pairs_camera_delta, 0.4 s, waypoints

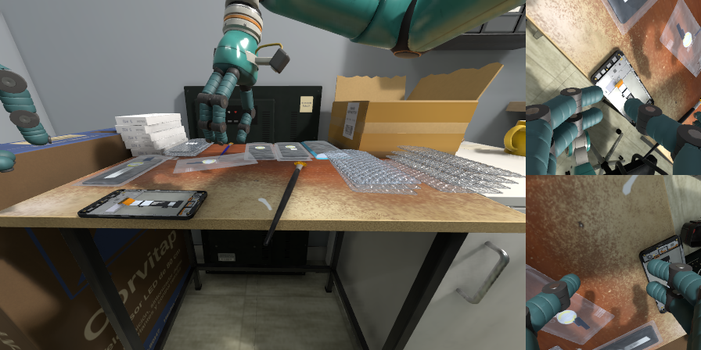R -57 -72 309, -16 96 24, -38 16 -91, 62, tips 0 -40 146, 12 39 147, -12 39 147. L -263 -32 183, 30 61 73, 60 -72 35, 19, tips 0 19 145, 12 -18 146, -12 -18 146. Camera 145, 0 -92 -38

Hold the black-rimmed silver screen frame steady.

R: position x=-61 y=+32 z=-75 rotation rx=+9.5 ry=-15.8 rz=-15.0 grip=+1 thumb thumb_x=+0 thumb_y=-1 thumb_z=+0 index index_x=+0 index_y=+0 index_z=+0 middle middle_x=+0 middle_y=+0 middle_z=+0 | L: position x=+0 y=+0 z=+0 rotation rx=+0.1 ry=+0.0 rz=+0.0 grip=+1 thumb thumb_x=+0 thumb_y=+0 thumb_z=+0 index index_x=+0 index_y=+0 index_z=+0 middle middle_x=+0 middle_y=+0 middle_z=+0
